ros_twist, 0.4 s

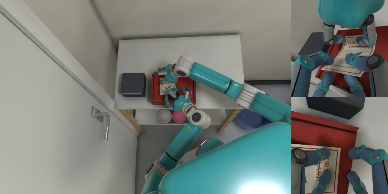R 556 5 106, 34 33 -88, 55 -83 -10, 39, tips 0 -27 123, 26 0 123, 0 26 123, -26 0 123. L 457 20 132, 88 24 -41, 33 -93 17, 27, tips 0 21 123, 20 0 123, 0 -20 123, -19 0 123. Base. Camera 92 137 1228, 34 0 -94, -40 -90 -14

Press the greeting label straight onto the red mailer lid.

right_twist: {linear: {x: -0.004, y: 0.002, z: 0.000}, angular: {x: 0.00, y: 0.00, z: 0.00}}
right_gripper: {position: 0.039}
right_thumb: {thumb_x: 0.000, thumb_y: 0.000, thumb_z: 0.000}
right_index: {index_x: 0.000, index_y: 0.000, index_z: 0.000}
right_middle: {middle_x: 0.000, middle_y: 0.000, middle_z: 0.000}
right_ring: {ring_x: -0.003, ring_y: 0.000, ring_z: -0.002}
left_twist: {linear: {x: -0.048, y: 0.022, z: 0.008}, angular: {x: -0.39, y: 0.08, z: -0.15}}
left_gripper: {position: 0.032}
left_thumb: {thumb_x: 0.000, thumb_y: 0.000, thumb_z: 0.000}
left_index: {index_x: 0.000, index_y: 0.000, index_z: 0.000}
left_middle: {middle_x: 0.000, middle_y: 0.000, middle_z: 0.000}
left_ring: {ring_x: 0.000, ring_y: 0.000, ring_z: 0.000}
cmd_vel: {linear: {x: 0.000, y: 0.000}, angular: {z: 0.000}}
